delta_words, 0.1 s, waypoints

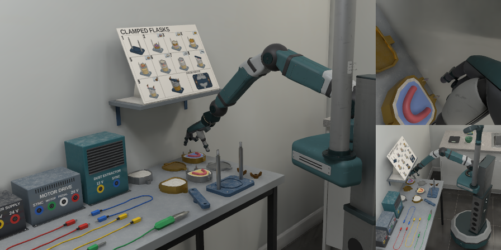R 15 546 1850, 2 97 23, -83 -11 54, 72, tips 15 -12 123, 16 106 124, 6 44 74. Base. Camera 615, -1 23 97, 100 4 0

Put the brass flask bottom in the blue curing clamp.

R left 1 down 6 away 4 tipleft 1 close 1t500500500i500500500m500500500 B501500501
